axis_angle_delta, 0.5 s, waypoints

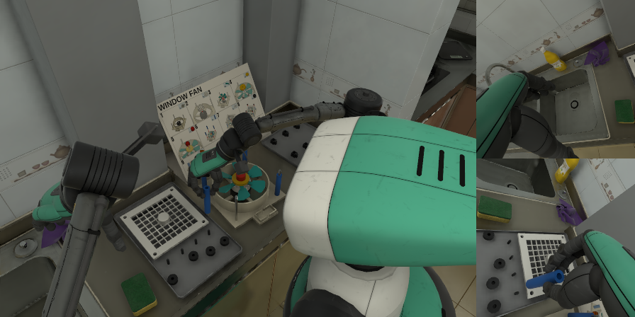R 443 -163 994, 0 1 -100, 84 54 1, 11, tips 15 31 124, 24 56 125, 7 58 125, -10 43 58, -22 41 53. L 424 173 1246, 0 0 -100, -100 0 0, 96, tips 15 12 123, 21 -106 124, 4 -106 125, -13 -107 122, -28 -104 102. Base. Camera 59 356 1719, 35 -64 -69, -87 -49 1

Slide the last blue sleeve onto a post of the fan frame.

right position: -3.9 -9.1 0.8; rotation: -0.02 0.00 1.00 14.5; gripper: 0.0; thumb: 0.0 0.6 -0.1; index: -0.1 -0.3 -0.1; middle: 0.0 -0.4 -0.2; ring: 0.0 0.0 0.0; little: 0.0 0.0 0.0
left position: 0.0 0.0 0.0; rotation: 0.97 0.10 -0.21 0.2
base: 0.0 0.0 0.0
